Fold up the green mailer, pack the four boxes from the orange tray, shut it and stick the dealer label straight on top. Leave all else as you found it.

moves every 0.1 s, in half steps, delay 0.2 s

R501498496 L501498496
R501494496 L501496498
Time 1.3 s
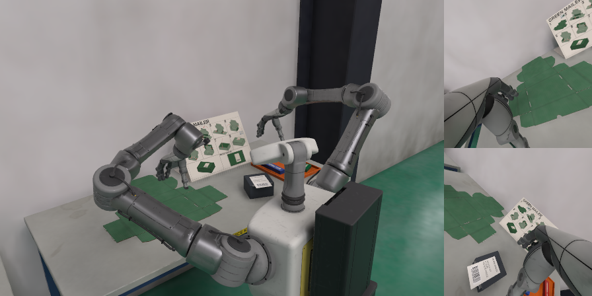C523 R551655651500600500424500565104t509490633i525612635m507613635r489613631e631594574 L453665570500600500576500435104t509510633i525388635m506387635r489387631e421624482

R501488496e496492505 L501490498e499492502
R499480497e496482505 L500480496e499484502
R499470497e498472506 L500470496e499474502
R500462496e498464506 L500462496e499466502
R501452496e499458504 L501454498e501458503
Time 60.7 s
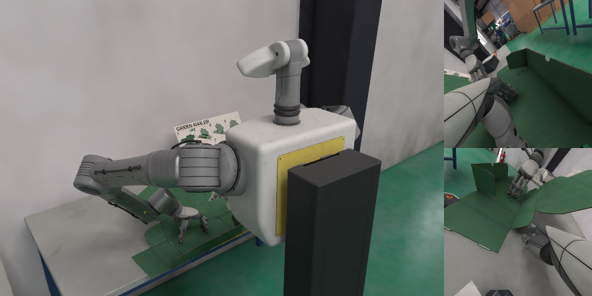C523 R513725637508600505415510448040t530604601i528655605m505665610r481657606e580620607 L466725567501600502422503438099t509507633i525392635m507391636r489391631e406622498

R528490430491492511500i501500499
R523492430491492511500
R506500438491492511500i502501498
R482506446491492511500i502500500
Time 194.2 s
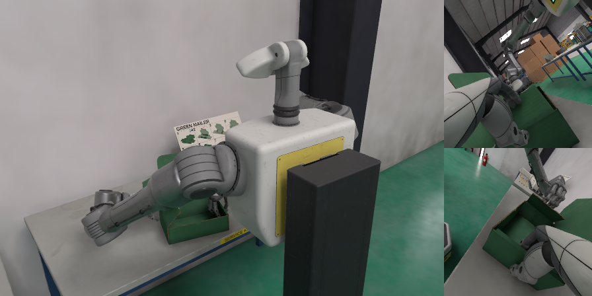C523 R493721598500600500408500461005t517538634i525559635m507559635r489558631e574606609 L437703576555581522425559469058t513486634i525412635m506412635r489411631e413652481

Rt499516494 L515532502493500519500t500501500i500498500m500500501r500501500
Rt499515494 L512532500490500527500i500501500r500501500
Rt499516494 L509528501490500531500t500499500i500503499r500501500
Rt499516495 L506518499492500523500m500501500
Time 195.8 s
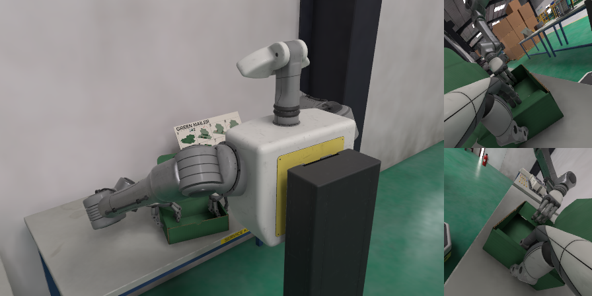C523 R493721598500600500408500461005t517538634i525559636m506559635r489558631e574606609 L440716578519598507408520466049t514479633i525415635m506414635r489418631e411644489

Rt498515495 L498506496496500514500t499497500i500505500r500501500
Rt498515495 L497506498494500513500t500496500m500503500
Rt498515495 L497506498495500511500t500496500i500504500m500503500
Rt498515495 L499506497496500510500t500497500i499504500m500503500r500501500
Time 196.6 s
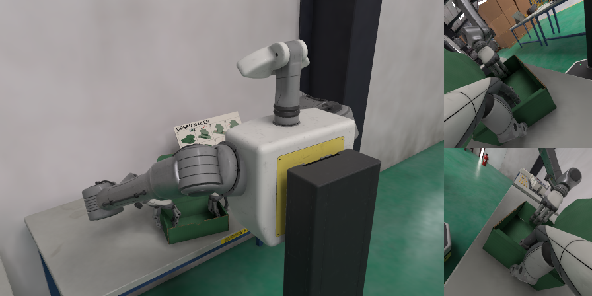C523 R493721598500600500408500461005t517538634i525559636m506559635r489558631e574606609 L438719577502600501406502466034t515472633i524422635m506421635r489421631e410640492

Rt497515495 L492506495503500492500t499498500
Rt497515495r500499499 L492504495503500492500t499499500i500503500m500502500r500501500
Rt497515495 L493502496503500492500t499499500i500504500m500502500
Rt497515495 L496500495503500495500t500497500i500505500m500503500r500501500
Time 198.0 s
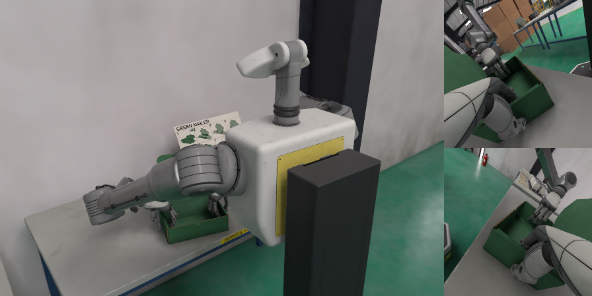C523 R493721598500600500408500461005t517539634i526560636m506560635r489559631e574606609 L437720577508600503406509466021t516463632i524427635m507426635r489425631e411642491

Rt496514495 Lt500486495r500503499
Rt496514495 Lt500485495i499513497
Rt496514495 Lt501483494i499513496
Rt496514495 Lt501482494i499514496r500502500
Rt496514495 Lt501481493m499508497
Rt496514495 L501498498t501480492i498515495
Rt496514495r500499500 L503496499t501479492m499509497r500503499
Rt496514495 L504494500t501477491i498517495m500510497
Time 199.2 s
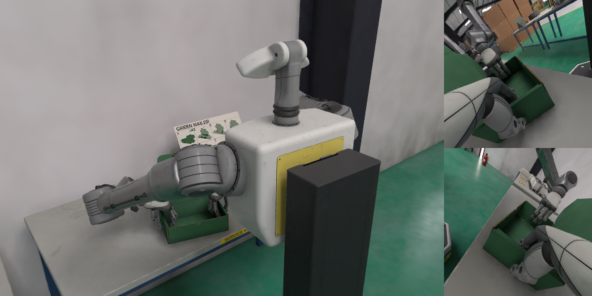C523 R493721598500600500408500461005t517539634i526560636m506559635r489559631e574606609 L437720577508600503406509466018t516463633i524429635m506429635r489429631e411642491

Rt496515495m500496499r500499500 L503494499500502500500t500485495i499510497m500506498
Rt496515494 Lt500489496i499508498m500504498r500499501
Rt496515494 Lt500486495i499509497m499505498r500500501
Rt496515494 L501498498501500498500t502476490i498515495m499508497r500503499
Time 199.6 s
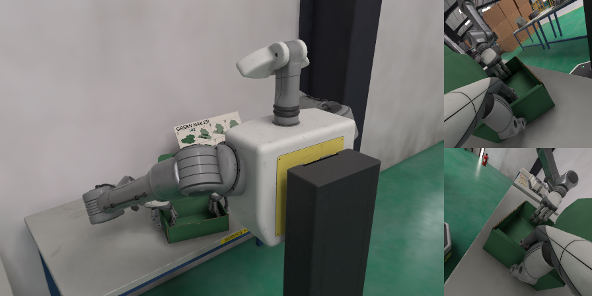C523 R493721598500600500408500461005t517538634i525559635m506559635r489558631e574606609 L437719577508600503406509466018t516464633i525430635m507429635r489429631e411642491

Rt496516494 L499498497502500497500t502472489i498517495m499509497r500505499
Rt496516495 L498498496500500496500t502472489m500509497
Rt496516495 L498498496500500496500t502473489
Rt496515495 L498498496t502473488i498517494r500504499
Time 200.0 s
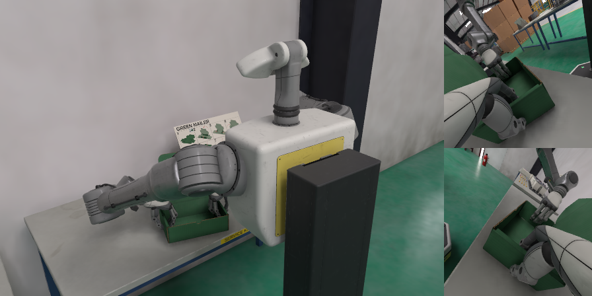C523 R493721598500600500408500461005t517538634i525559635m506559635r489558631e574606609 L437719577509600504406510467018t516463633i525430635m506429635r489429631e411642491

Rt496516494 L496498495501500498500t502474488r500504499
Rt496516494 L493498496502500497500t502474489
Rt496515494 L493498496t501475489r500504499
Rt495515495m500496498 Lt502475489i498518494m500510496
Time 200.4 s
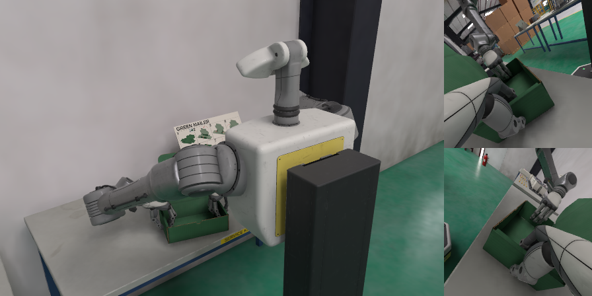C523 R493721598500600500408500461005t517538634i525559635m506559636r489558631e574606609 L436719577512599504406512467014t517461632i525431635m506430635r489430631e411643491

Rt495515495 Lt501475489m500511496
Rt495515495 Lt501475489i498518494r500504499
Rt495515495 Lt501475489r500504499
Rt495515495 Lt501476489
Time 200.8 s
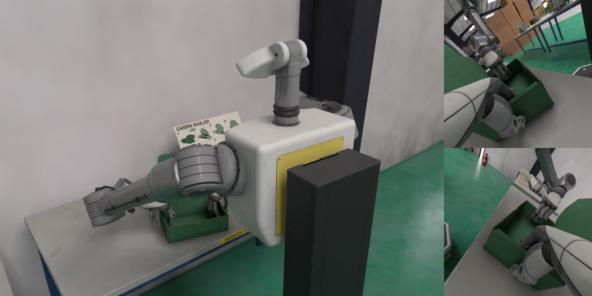C523 R493721598500600500408500461005t517538634i525560635m506559636r489559631e574606609 L436719577513599505407514467012t517459632i525432635m507431635r489431631e411643490

Rt495515495 L499498497t501475489m499509497
Rt495515495 Lt501475489i498516494
Rt495515495 L499496497501500498500t501475489
Rt495515495 L499496497502500497500t501475489i498517494m500509497r500503499
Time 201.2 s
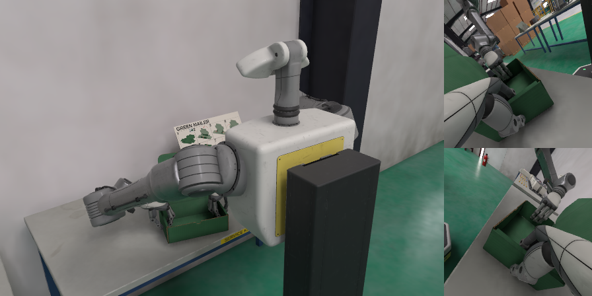C523 R493721598500600500408500461005t517539634i525560635m506559636r489559631e574606609 L435719577513599505407514467009t517458632i525434635m507433635r489432631e411643490

Rt495515495 L499496497502500494500t501476489
Rt495515495 L499496497502500494500t500477489m500508497r500503500
Rt495515494 L499496497502500494500t500478489i497516494m499509496
Rt495515494 L499496497503498495500t500478489r500503499
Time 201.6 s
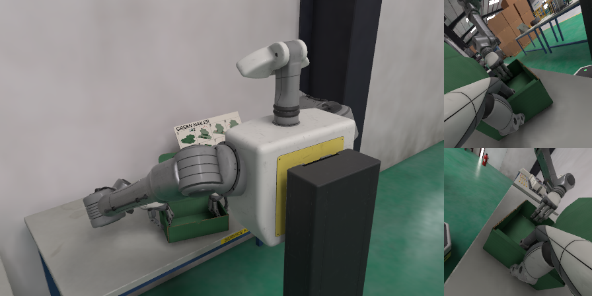C523 R493721598500600500408500461005t517538634i525560635m506559635r489559631e574606609 L435719576515599505407516467003t518455631i525436634m507435635r489434630e411644490

Rt495515494 L499496497502498497500t500478490i497517494r500504499
Rt495515495 L499496497501500498500t500478490
Rt495515495 Lt499478490
Rt495515495 L501496498t499478489
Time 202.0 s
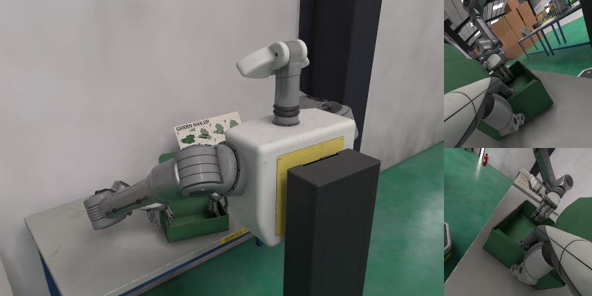C523 R493721598500600500408500461005t517538634i525560635m506559635r489559631e574606609 L435719576519598507408520467004t518455631i525435635m506435635r489434631e412645489

Rt495515495 Lt499478489
Rt495515495 Lt499478489r500504498
Rt495515495 Lt499478489
Rt495515495 Lt498480491i498515494m500509497
Rt495515495 L501500498500500504500t498481492m500508497r500503499
Rt494515495 L503500499496500510500t497482492i498514495
Rt494515495 L503500499495498511500t497482492
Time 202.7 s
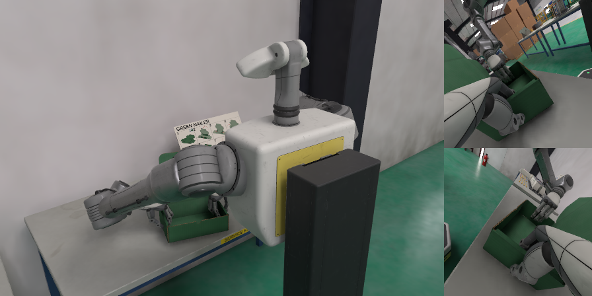C523 R493721598500600500408500461005t517538634i525560635m506559635r489559631e574606609 L435719576519598507408520467004t518455631i525436635m506435635r489434631e412645490

Rt494515495 L504500498495498511500t497482492i498513495
Rt494515495 L504502498497500512500t497483492
Rt494514495m500495498 L504502498497500512500t497483493
Rt494515495 L503502499498500511500t497483493
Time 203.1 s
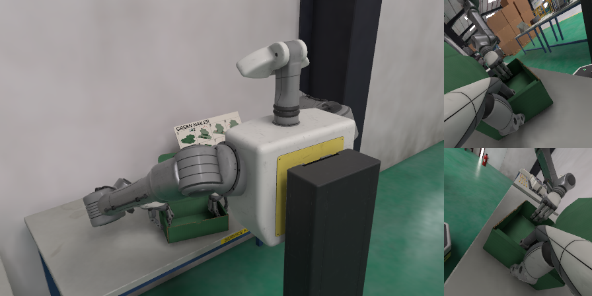C523 R493721598500600500408500461005t517539634i525560635m506559635r489559631e574606609 L435720576512599504407513466004t518456632i525436635m507435635r489434631e411643490

Rt494514495 L503502499496500510500t497483493i499512496m499507497
Rt494514495 L504502498495500511500t496482492
Rt494514495 L504502498496500510500t497481492
Rt494514495 L504502498498500506500t496481492r500501500
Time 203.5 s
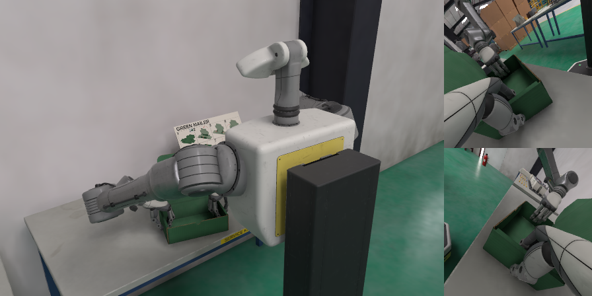C523 R493721598500600500408500461005t517539634i525560635m507559636r489559631e574606609 L435720577505600502406505467004t518457632i525436635m507436635r489435631e410641492

Rt494514495 Lt496481492
Rt494514495 Lt496481492
Rt494514495 Lt496481492
Rt494514495 Lt496481492
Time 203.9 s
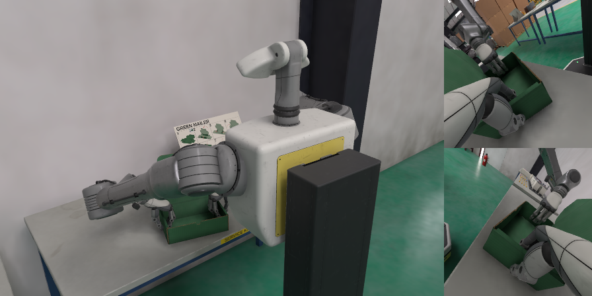C523 R493721598500600500408500461005t517539634i525560635m507559636r489559631e574606609 L435721577500600500406500466004t517457632i525437635m506436635r489435631e410639493

Rt494514494 Lt496481492
Rt494514494 L502502497499500502500t496481492
Rt494514495 L502504497498500503500t496481492
Rt494514495 L504504498498500506500t496481492
Rt494514495 L504506498497500508500t495481492
Rt494514495 L502506497497500508500t495481492r500502500
Rt494514495 L502506497497500508500t495481492
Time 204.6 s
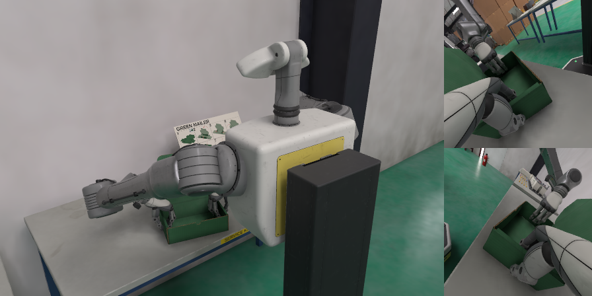C523 R493721598500600500408500461005t517538633i525560635m507559636r489559631e574606609 L435721577497600499406497466004t517457632i525437635m506436634r489435631e410638493

Rt494514495 L502508497497500508500t495480492
Rt494514495 L502508497497500508500t495480492r500502499
Rt494514495m499495497 L502510497496500507500t495480491
Rt494514495 Lt495480491m500506498
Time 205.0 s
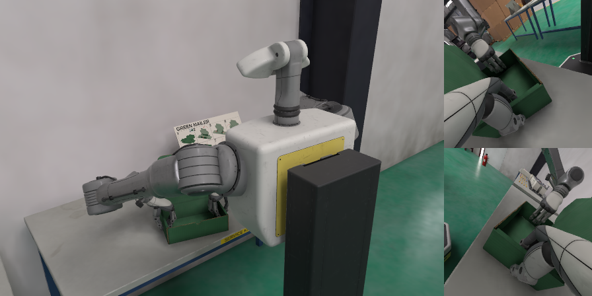C523 R493721598500600500408500461005t517538633i525560635m507559636r489559631e574606609 L435721577492600498406492466004t517457633i525437635m506436634r489436631e410637494

Rt494514495 L499508497499500502500t495480491r500501500
Rt494514495 Lt495480491
Rt494514495 Lt495480491
Rt494514495 Lt494484493i498509497m500505498
Rt494514495 L500506496501500498500t493486495i498507498m500504499
Rt494514495 L499506497500500496500t496492497i499504499m500503499
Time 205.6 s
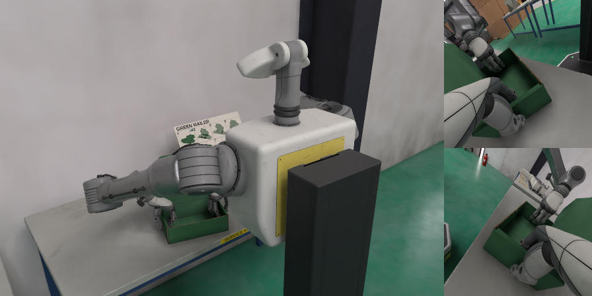C523 R493721598500600500408500461005t517539633i525560635m506559635r489559631e574606609 L435721577490599497406490466004t517457632i525437635m506437634r489436631e410636495

Rt494514495 L499504497502500494500t499498500i500501500m500501500r500500499
Rt494514495 L499502497502500494500t500500499i501500500m500499500r500499500
Rt494514495 L500500496503500495500t500500499i501499500
Rt494514495 L502500497503500495500t500501500m500499500r500499500
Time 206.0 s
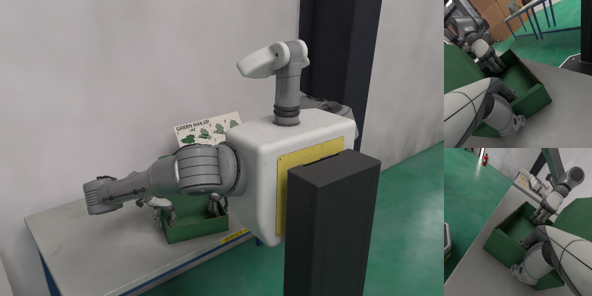C523 R493721598500600500408500461005t517538633i525560635m506559635r489559631e574606609 L435721577494600498406493466006t517459633i525437635m506436634r489436630e410637495

Rt494514495 Lt500501500i500499500m500499500r500498500
Rt494514495 Lt499504501i500496500m500496500r500495500
Rt494514495 Lt499508501i499493500m500493500r500494500
Rt494514495 Lt499508501i499492499
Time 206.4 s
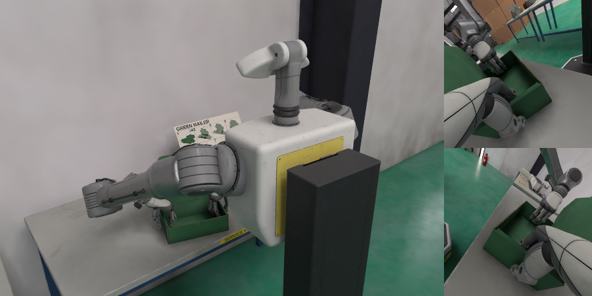C523 R493721598500600500408500461005t517538633i525560635m506559635r489559631e574606609 L435721577497600499406496466009t517460633i526435635m506434635r489434631e410638493

Rt494514495 Lt499507501i499496500m500497501r500497501
Rt494514495
Rt494514495 Li500501501
Rt494514495 L502498497t500501500
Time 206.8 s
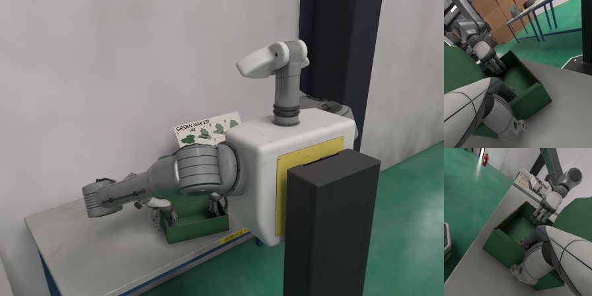C523 R493721598500600500408500461005t517538633i525559635m506559635r489559631e574606609 L436721577496600499406496466025t515469634i525427635m506428635r489428631e410638493

Rt494514495
Rt494514495
Rt494514495
Rt494514495 Li500502500m500501500r500502500
R502498497500502500500t494514495 Lt501496500i500504500m500504500r500504500
R503496495500504500500t494514495 L501498498499500497500t500497499i500502499m500501499r500506500
R505496496500506500500t494514495 Lt500501500i500501500m500501500r500501500
R505496496500506500500t494514495 L503498499502500497500t500499500i500503500m500503500r500503500
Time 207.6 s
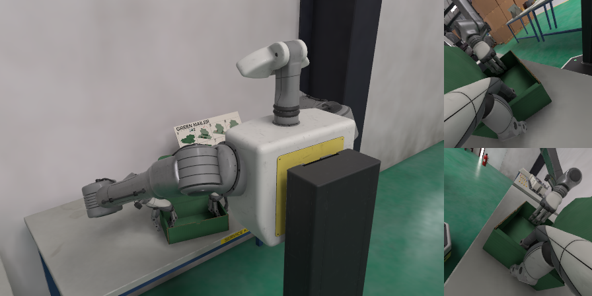C523 R493721598500600500408500461005t517538634i525559635m506559635r489559631e575606609 L436721576497600499406496466024t515469634i525430636m506430636r489430632e410638493

R505498496500506500500t494514495 L503498499502500497500t500498501r500505500
R503496495500504500500t494515495m500496498 L503498499i500505500m500505500
R512498508500498500500t494515495 L515498502501496498500t501496500i500505500m500505500r500501499
R522498526500492500500t494514495 L529498507501490498500t501495500i500505500m500505500
